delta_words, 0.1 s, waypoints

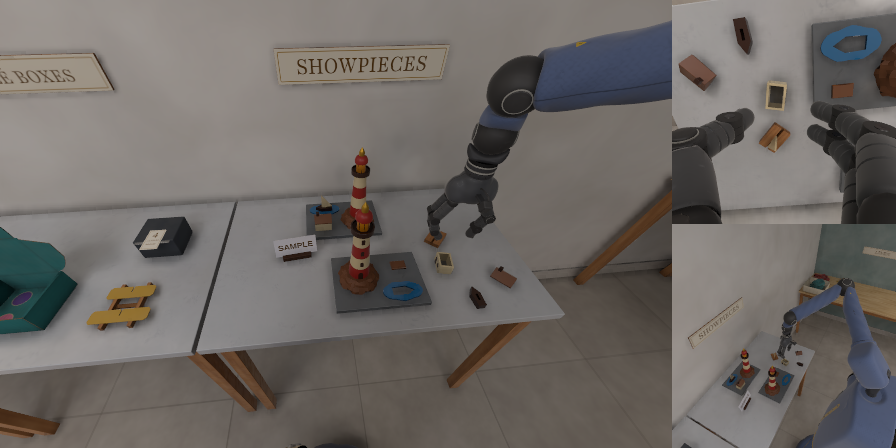R 310 488 484, 0 100 -1, -100 0 7, 64, tips 0 -47 177, 15 40 178, -15 40 178. Base. Camera 651, 0 69 72, 100 0 0

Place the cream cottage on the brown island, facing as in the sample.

R right 17 down 67 away 4 ccw 2 close 6t500504499i500498500m500498500 B500501500
